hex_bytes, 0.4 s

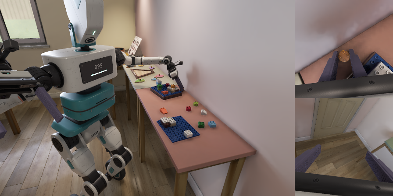R -280 236 340, 66 56 -49, -38 -31 -87, 128. L 278 528 1238, 49 87 -8, -16 0 -99, 31. Base. Camera 554, 0 44 90, 100 0 0

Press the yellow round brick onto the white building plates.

8008008008008008000009598E65587D0805850DCD800800800
